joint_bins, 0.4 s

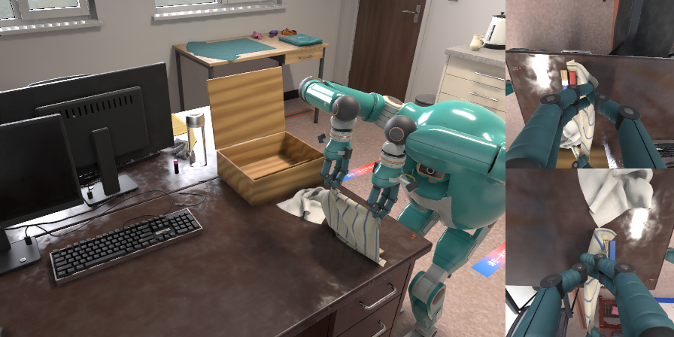R joints 134 56 -75 96 105 -97 -110, 522 -77 190, 8 -1 -100, -100 -2 -8, 0, tips 0 1 142, 12 -5 142, -12 2 145. L joints 139 60 -83 98 -72 92 68, 522 99 194, 9 0 -100, 100 0 9, 0, tips 0 4 146, 12 -4 146, -12 -5 147. Torso joints 322. Base. Camera 1256 599 810, -48 -72 -51, -83 55 1

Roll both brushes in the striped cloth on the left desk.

138 133 130 136 129 125 134 0 128 128 128 128 128 128 128 128 128 137 132 133 135 128 133 134 0 128 128 128 128 128 128 128 128 128 128 128 128 128
